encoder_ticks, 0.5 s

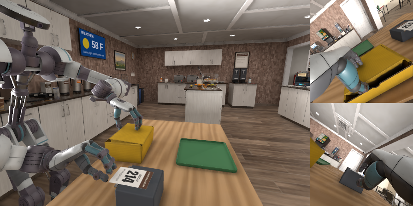R joints 73 64 -90 112 -53 -60 123, 748 -297 76, 85 1 -53, 53 0 85, 26, tips 21 35 153, 30 81 155, 6 82 155. L joints 85 37 -80 121 20 -89 82, 674 29 104, 20 1 -98, -98 -4 -20, 72, tips 22 -10 153, 30 -103 155, 6 -103 156. Torso joints 491. Base. Camera 1016 -677 379, -27 95 -19, 96 27 0
2881,2773,1022,3317,1449,1361,3445,26,21,35,153,30,81,155,6,82,155,3011,2474,1139,3430,2281,1040,2976,72,22,-10,153,30,-103,155,6,-103,156,491,0,0,2048

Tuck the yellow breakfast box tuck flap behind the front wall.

2882,2772,1022,3316,1449,1362,3445,27,22,34,153,30,81,155,6,82,155,2988,2480,1074,3486,2045,1014,3035,67,21,-15,153,30,-103,155,6,-103,155,490,0,0,2048
